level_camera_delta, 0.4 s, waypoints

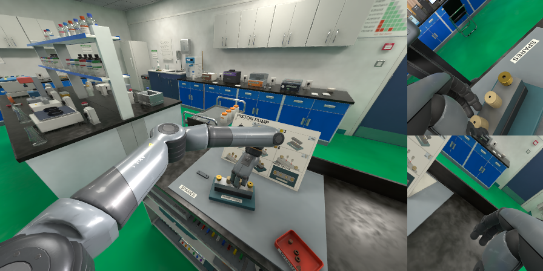R 555 364 146, -1 100 0, 59 0 80, 56, tips 17 11 124, 27 83 125, 6 83 124, -16 83 121. L 152 471 400, 7 100 6, 67 -9 74, 27, tips 17 -25 124, 25 -68 125, 6 -68 125, -13 -40 66. Base. Camera 586, 0 52 85, 100 0 0

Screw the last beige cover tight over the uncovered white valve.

R500500500500500500499t500500500i500500500m500500500r500500500 L500498499500435500501t499500500i500500500m500500500r500500500 B500500500
